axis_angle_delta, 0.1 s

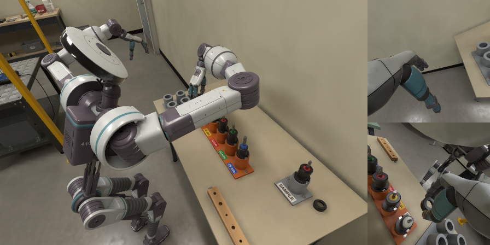R 613 -28 228, -1 1 -100, -99 -13 1, 40, tips 21 27 153, 34 87 154, 9 89 154. L 603 587 329, 0 0 -100, -100 0 0, 119, tips 22 14 152, 30 -130 154, 6 -130 154. Camera -47 -740 916, 44 59 -68, 74 -66 -10

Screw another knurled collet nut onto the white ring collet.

right position: 4.0 -1.2 1.5; rotation: -0.04 -0.03 1.00 19.5; gripper: 2.6; thumb: 0.3 3.1 -0.8; index: -0.2 -1.5 -0.4; middle: -0.1 -1.5 -0.5
left position: 0.0 0.0 0.1; rotation: -0.68 -0.71 -0.17 0.1
